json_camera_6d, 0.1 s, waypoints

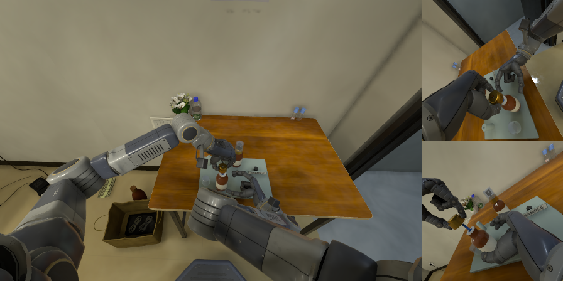R 87 172 671, -90 -8 44, 37 -69 63, 66, tips 15 7 124, 24 88 126, 6 88 125, -10 40 67, -21 39 60. L 44 98 616, 0 67 74, -98 15 -13, 17, tips 15 -24 124, 15 -67 125, 7 -45 63, -10 -43 56, -22 -42 51. Base. Camera 692, 0 -67 -74
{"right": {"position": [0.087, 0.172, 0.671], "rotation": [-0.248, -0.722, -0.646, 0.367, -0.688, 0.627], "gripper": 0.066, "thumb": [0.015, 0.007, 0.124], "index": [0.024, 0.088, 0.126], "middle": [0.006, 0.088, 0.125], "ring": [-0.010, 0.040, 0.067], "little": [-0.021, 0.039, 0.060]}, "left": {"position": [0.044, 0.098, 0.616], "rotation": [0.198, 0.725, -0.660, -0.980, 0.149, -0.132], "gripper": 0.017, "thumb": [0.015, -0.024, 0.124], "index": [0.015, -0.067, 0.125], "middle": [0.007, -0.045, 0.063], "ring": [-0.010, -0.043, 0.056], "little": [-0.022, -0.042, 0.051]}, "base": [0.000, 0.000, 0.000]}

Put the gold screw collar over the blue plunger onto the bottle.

{"right": {"position": [0.054, 0.167, 0.689], "rotation": [-0.240, -0.726, -0.645, 0.388, -0.680, 0.622], "gripper": 0.056, "thumb": [0.015, 0.011, 0.124], "index": [0.024, 0.084, 0.126], "middle": [0.006, 0.082, 0.125], "ring": [-0.010, 0.040, 0.066], "little": [-0.021, 0.039, 0.060]}, "left": {"position": [0.044, 0.097, 0.617], "rotation": [0.566, 0.611, -0.553, -0.824, 0.419, -0.381], "gripper": 0.002, "thumb": [0.016, -0.037, 0.121], "index": [0.017, -0.054, 0.122], "middle": [0.007, -0.045, 0.063], "ring": [-0.010, -0.042, 0.056], "little": [-0.021, -0.041, 0.052]}, "base": [0.000, 0.000, 0.000]}
